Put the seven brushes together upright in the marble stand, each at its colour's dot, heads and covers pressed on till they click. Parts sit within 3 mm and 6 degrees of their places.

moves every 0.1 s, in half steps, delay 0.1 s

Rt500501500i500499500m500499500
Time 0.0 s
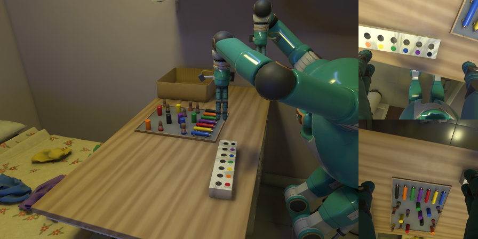C526 R581585548499600500487500401126t500425646i512574647m488574647e608548614 L533604482501600500513500599126t500575645i512426647m488426647e554556412

R481520510t500509500i500491500m500491500
R454550528t500512500i500488500m500488500
R437572539t500511500i500489500m500489500
R431576541t500508499i500490499m500490499
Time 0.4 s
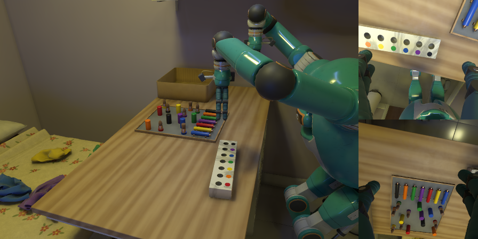C526 R573594553500600500487500401108t500437646i512562647m488562647e607553617 L533604482501600500513500599126t500575645i512426647m488426647e554556412

R431576541t500506500i500489500m500489500
R434574540t500506500i500489500m500489500e493528510
R451554528t500506500i500488500m500488500e495516504
R477524513t500507500i500489500m500489500
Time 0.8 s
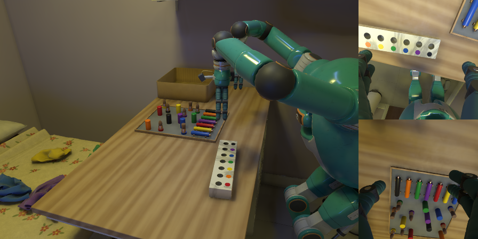C526 R561608560500600500487500401090t500443646i512551647m488551647e606559619 L533603482501600500513500599126t500575645i512426647m488426647e554556412

R496504503t500508500i500489500m500489500
Rt500509500i500488500m500488500
Rt500509500i500488500m500488500
Rt500509500i500488500m500488500
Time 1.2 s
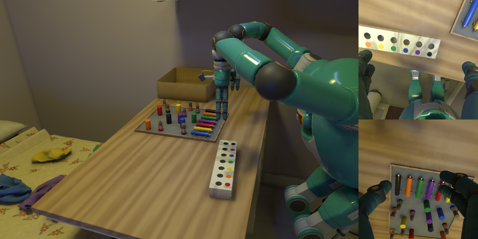C526 R559609561499600500487500401067t500453646i512537647m488537647e605559619 L533603482501600500513500599126t500575645i512426647m488426647e554556412

Rt500508500i500488500m500488500
Rt500511500i500488500m500488500
Rt500512500i500494500m500494500
Rt500512500i500495500m500495500
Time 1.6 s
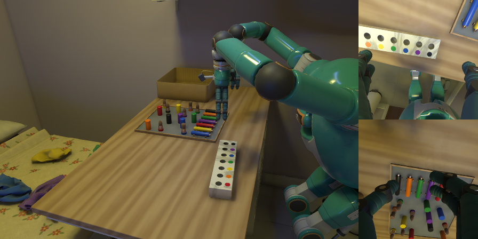C526 R559609561499600500487500401039t500466646i512522647m488522647e605559619 L533604482501600500513500599126t500575645i512426647m488426647e554556412

Rt500513500
Rt500506498i500493498m500493498 B499501507
Rt500501500i500499500m500499500 B498503522
Rt500503500 B497505540
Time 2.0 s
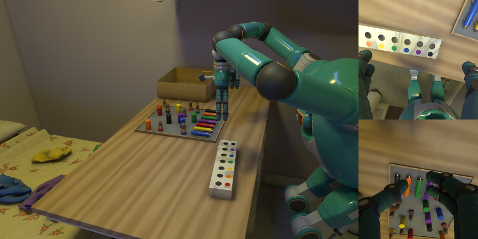C526 R558609558499600499490499401024t500476645i512517646m488517646e602559617 L534604479501600500511500599126t500575645i512426647m488426647e557556409

B496506552
B495506555
B495505548
B497504533
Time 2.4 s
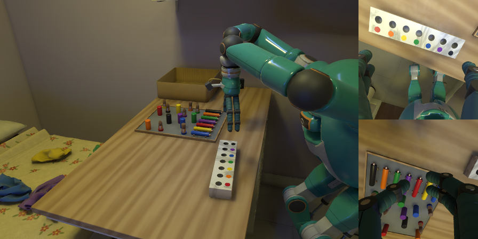C526 R550609539499600500506500400023t500479646i512519647m488519647e585559605 L539604457501600500495500600126t500575645i512426647m488426647e572556392

B499502514
hold
hold
hold
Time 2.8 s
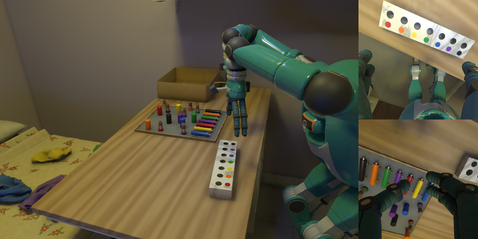C526 R549609536499600500508500400023t500479646i512519647m488519647e582559602 L540604454501600500492500600126t500575645i512426647m488426647e575556389

hold
hold
hold
hold
R500502500 L500502500
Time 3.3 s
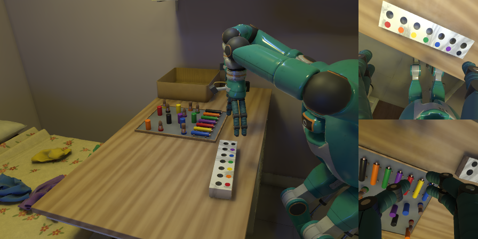C526 R549609536499600500508500400023t500479646i512519647m488519647e583559603 L540604454501600500493500600126t500575645i512426647m488426647e575556390

Re500494500 Le500496500
R500502500e502486501 L500502500e501488498
Re502478501 L500502500e503482499
R500504500e503474499 Le503480499
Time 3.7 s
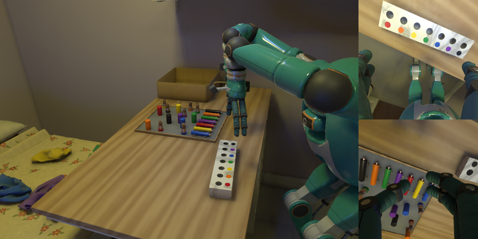C526 R549609536499600499508500400023t500479646i512519647m488519647e583558603 L540604454501600500493500600126t500575645i512426647m488426647e575555389

Re503470499 Le503476499
Re503464499 Le504472500
Re504462497 Le504470500
Re504466497 Le505474503
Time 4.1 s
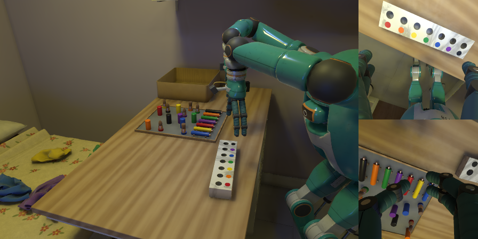C526 R549609536499600500508500400023t500479646i512519647m488519647e583551603 L540604454501600500492500600126t500575645i512426647m488426647e576550389

R499500502e504470497 L500502500e505476503
Re504474497 Le505480503
L500496500
R500500500e501490498 L500500500e502492501
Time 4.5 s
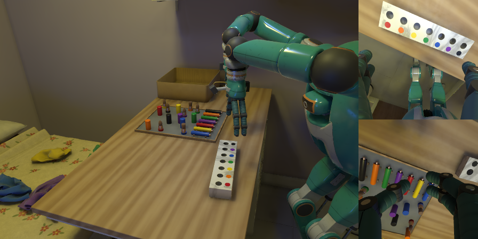C526 R549609536499600499508499400023t500479646i512519647m488519647e584544602 L540604454501600500493500600126t500575645i512426647m488426647e577544390

hold
hold
R502502501
R500498500
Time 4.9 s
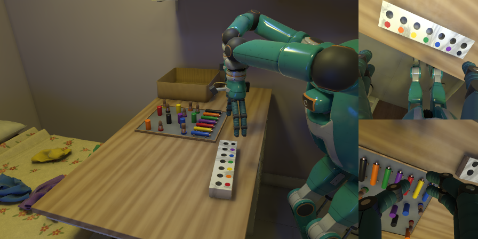C526 R549609536500600499508499400023t500479646i512519647m488519647e584543602 L540604454501600500492500600126t500575645i512426647m488426647e577543390

hold
R486518504500508504500 L510502476
R462554512498524508500 L529510436
R444580516496534512500 L542516407
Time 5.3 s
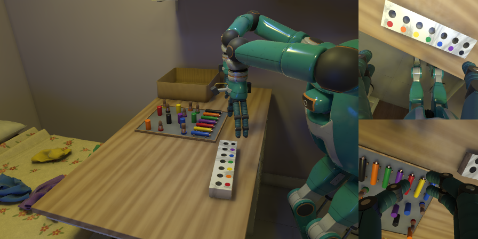C526 R545615538497600499500499400023t500479646i512519647m488519647e583545602 L543605448501600500492500600126t500575645i512426647m488426647e581544384

R440588516497538514500 L548516396
R441588517497536514500 L549516399
R441588518497536514500e478532491 L548516401
R453568516498528512500e484520492 L537512422
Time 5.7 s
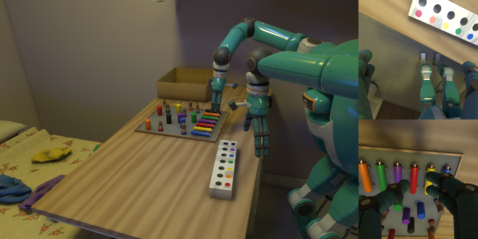C526 R534631541488599498476495403023t500479646i512519647m488519647e580551601 L552608428500600500492500600126t500575645i512426647m488426647e593546370

R478530507499514506500e493508496 L515506463
R495506502e498502499 L502500492
L499500502
hold
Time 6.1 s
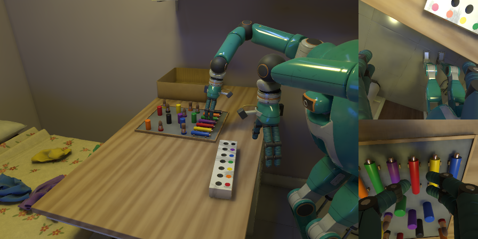C526 R529638542485599499467494406023t500479646i512519647m488519647e578554600 L555609421501600500493500600126t500575645i512426647m488426647e602547363

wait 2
R500498500
hold
R501498498
hold
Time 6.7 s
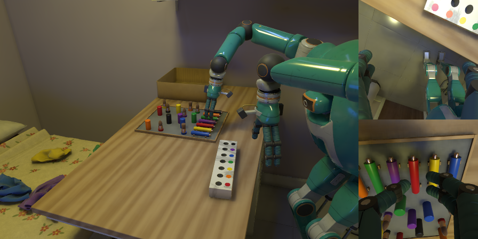C526 R529638542484599499467494406023t500479646i512519647m488519647e578554600 L555609421501600500492500600126t500575645i512426647m488426647e601547363

hold
R489524508 L520506458e542496477
R480546512 L540514415
R485548510500502500500 L548516396
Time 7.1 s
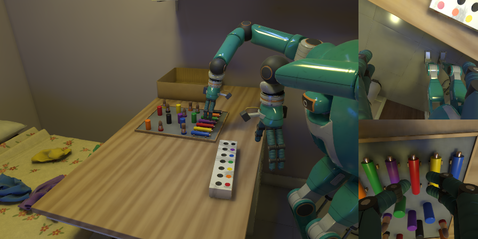C526 R528641543485599499467494406023t500479646i512519647m488519647e577555600 L558610415501600500492500600126t500575645i512426647m488426647e605547361

R490540506 L548516396
R493536505 L547518398
R496530503 L544516408
R499520502 L528510442
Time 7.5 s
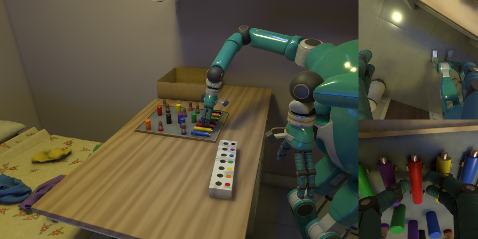C526 R526650544485599499466493406023t500479646i512519647m488519647e575560599 L568614393501600500492500600126t500575645i512426647m488426647e627549352

hold
L498500499
hold
hold
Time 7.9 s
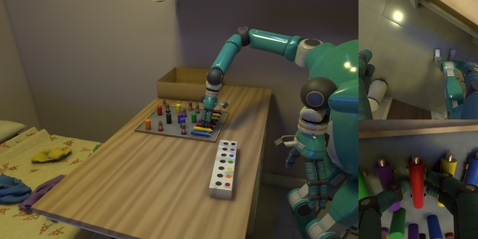C526 R525651544484599499466493406023t500479646i512519647m488519647e574561598 L571615388501600500492500600126t500575645i512426647m488426647e634550350

hold
L504500493
L506502485
R500502500
L502502496
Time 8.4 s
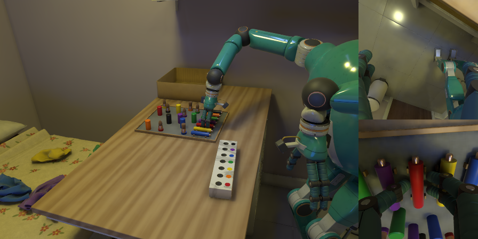C526 R525651544484599499466493406023t500479646i512519647m488519647e574561598 L571615387501600500493500600126t500575645i512426647m488426647e636550350

hold
hold
Ri500501500
hold
hold
R500502500
hold
Ri500502500
hold
hold
R500502500
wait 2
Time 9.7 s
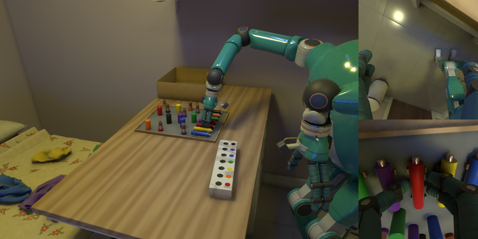C526 R526652544484599498466493406023t500480646i512519646m488519647e574561598 L572615386501600500492500600126t500575645i512426647m488426647e636550350

R497502501t500505500i500497501m500494500
Ri500496501
Rt500505500i500496500
R498496499498500499500t500503499i500498499m500498499
R499472497489506490500t500508496i500495497m500494497
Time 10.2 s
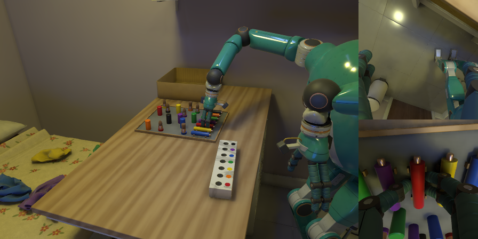C526 R525652544484599499466493406017t500482646i512517647m488516647e574561598 L572615386501600500492500600126t500575645i512426647m488426647e636550350

R499444493479512480500t500513494i500491496m500490495
R499440468475514475500t500513494i500490496m500489495
R498452440475516475500t500513495m500489496e483492480
R496466421475516475500e470500466
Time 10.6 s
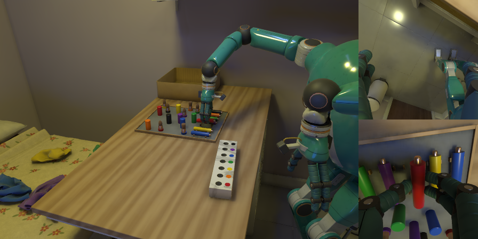C526 R525643541496599487458486410015t500484645i512516646m488515646e576559599 L572615386501600500492500600126t500575645i512426647m488426647e636550350

R496472412475516475500e468510463
R497476410475514475500e467514460
R497476408475514475500
R498480406475516475500
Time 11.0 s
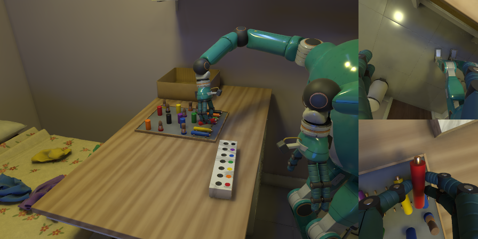C526 R525635520514593466444479420015t500484645i512516646m488515646e567562589 L572615386501600500492500600126t500575645i512426647m488426647e636549350

R498482406475516475500
R498486406475516475500
R498490409475516475500e475532457
R499490407475516475500e475532453
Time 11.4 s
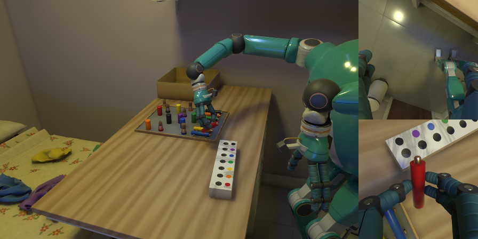C526 R525632502524583450432477430015t500484645i512516646m488515646e562567582 L572615386501600500492500600126t500575645i512426647m488426647e636549350

R498492406475514475500e480538453
R498492406474514477500e483552455
R500496405475516475500e488566455
R500496405475516475500e493574453
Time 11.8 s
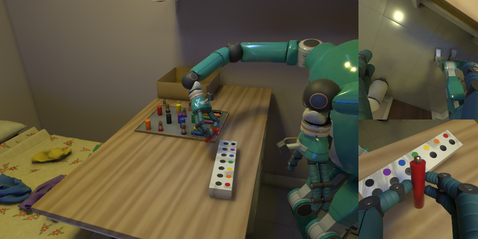C526 R525629478532564430420480444015t500484645i512516646m488515646e557580569 L572615386501600500492500600126t500575645i512426647m488426647e636549350

R499498407475516475500e497576449
R500504405475516475500e502578445
R498506404475516475500e508578438
R500510405476516476500e513572432
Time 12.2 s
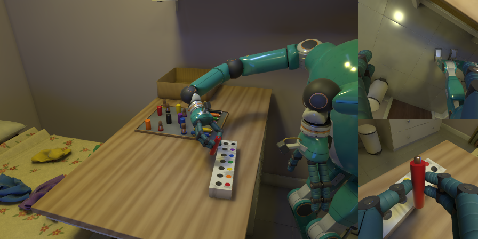C526 R525628459534546418412486456015t500484645i512516646m488515646e557592560 L572615386501600500492500600126t500575645i512426647m488426647e636549350

R500510405476516476500e519568426
R501510403475516475500e524562420
R502514411476516476500e529556420
R502504445484510487500e520534449
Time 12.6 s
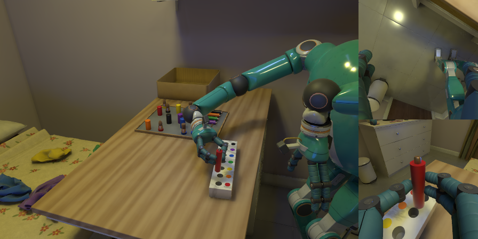C526 R524630438531524408405497468015t500484645i512516646m488515646e560607543 L572615386501600500492500600126t500575645i512426647m488426647e636550350

R500502482e508514484
R497500501500502500500e502502501
R499500502 L500498500
R499502502
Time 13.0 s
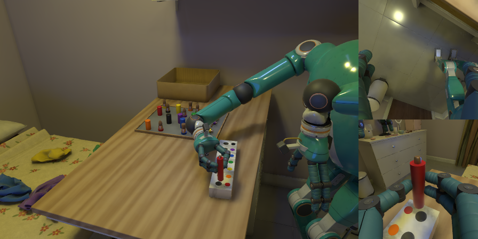C526 R524630431527515405404500472015t500484645i512516646m488515646e563611536 L572615386501600500492500600126t500575645i512426647m488426647e636549350

R499512506502500505500
R496520512503500508500
R494526511502500505500
R498526504
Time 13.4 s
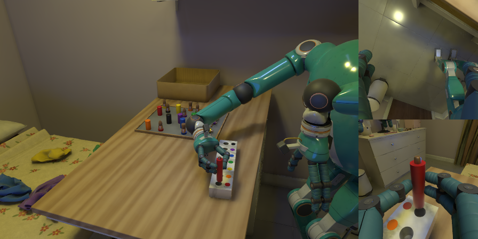C526 R524632433527517405404498473015t500484645i512516646m488515646e563612537 L572615386501600500492500600126t500575645i512426647m488426647e636549350

R501528498
R500530500
R502530501
R500526500
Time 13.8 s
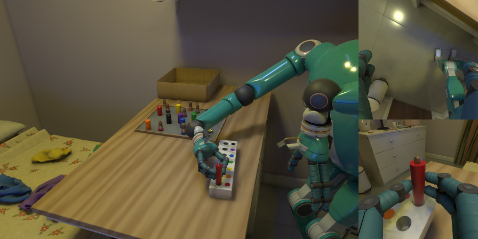C526 R523640433527518405404497472015t500484645i512516646m488515646e565614534 L572615386501600500492500600126t500575645i512426647m488426647e636549350

R500516500
hold
hold
hold
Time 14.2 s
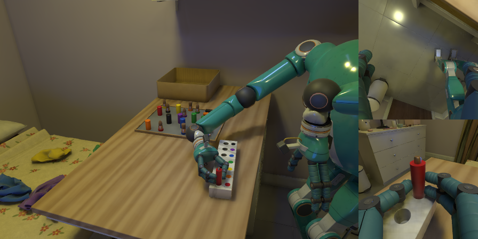C526 R523642433527518405404497472015t500484645i512516646m488515646e566614532 L572615386501600500492500600126t500575645i512426647m488426647e636549350

R500500500
Rt500509496i500493497m500492497
R500502500t500503499i500497499m500497499
Rt500499500i500501500m500501500
Rt500498500i500502500m500502500
Rt500497500i500504500m500503500
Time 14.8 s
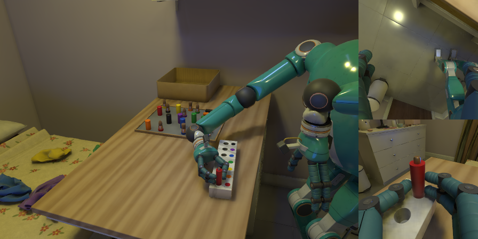C526 R523643433527518405404497472018t500482645i512517646m488517647e566615532 L572615386501600500492500600126t500575645i512426647m488426647e636549350

Rm500503500
Rt500498500i500502500m500503500
Rt500498500m500503500
R497498505502500501500t500500501i500499500m500501500
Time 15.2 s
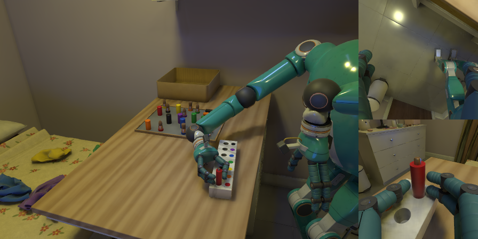C526 R523643433527518405404497472023t500480645i512520646m488520647e566615532 L572615386501600500492500600126t500575645i512426647m488426647e636549350

R491480529513498505500m500499500
R488464557524498510500m500499500
R496470586527494517500e473456599
R507488603526488520500e481456601
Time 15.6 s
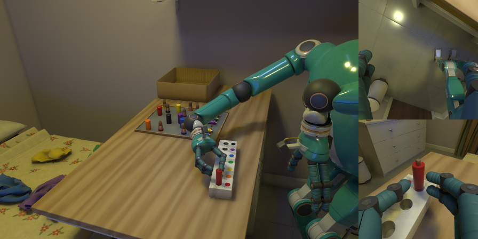C526 R522638441526530408404495471023t500480646i512519646m488520646e563611541 L572615386501600500492500600126t500575645i512426647m488426647e636549350

R511496608525484522500
R513498609526482523500t500499499
R513498609526482523500
R515500609525482525500
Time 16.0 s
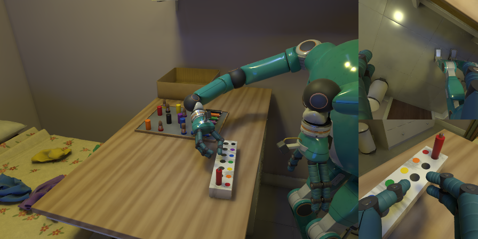C526 R525638468529555421411485457023t500479645i512519646m488520646e561600567 L572615386501600500492500600126t500575645i512426647m488426647e636549350

R515500609524480524500e511452574
R514498607525482522500
R514498607526482523500
R516500608526482523500
